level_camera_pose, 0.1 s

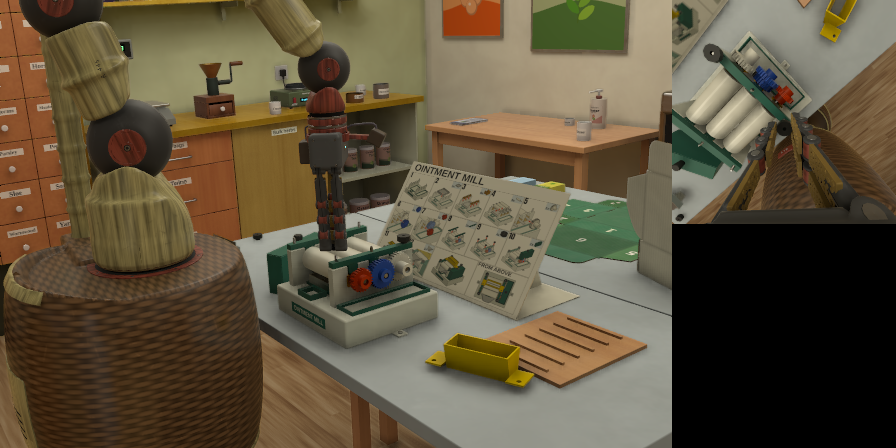R -23 365 1191, 0 100 -1, -13 0 -99, 21. Base. Camera 1254, -2 28 96, 100 6 0
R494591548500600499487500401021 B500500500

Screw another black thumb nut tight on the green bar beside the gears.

R494592548500600500488500401010
